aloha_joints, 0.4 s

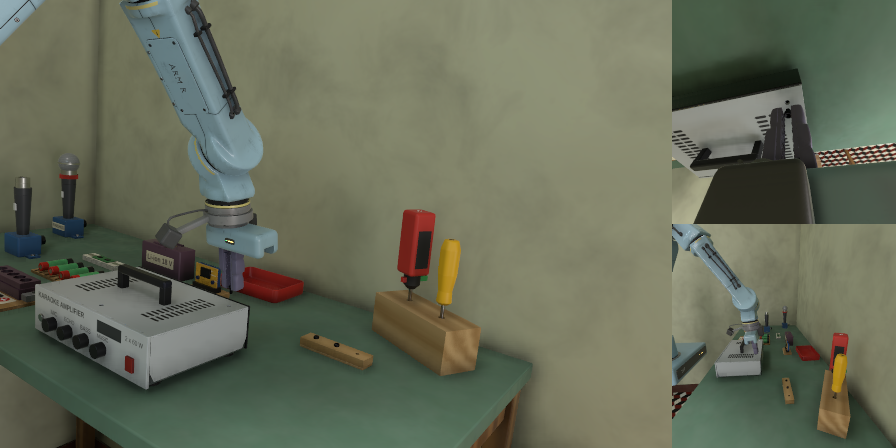R joints 31 30 22 116 -29 34 -4, 518 -112 115, 13 0 -99, -1 -100 0, 8. Torso joints 479. Base. Camera -45 -663 352, 82 55 -18, 57 -82 10
[0.549, 0.531, 0.388, 2.026, -0.499, 0.593, -0.067, 0.11, 0.479, 0.000, 0.000, 0.000]

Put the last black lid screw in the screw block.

[0.637, 0.599, 0.434, 1.833, -0.538, 0.758, -0.210, 0.07, 0.480, 0.000, 0.000, 0.000]
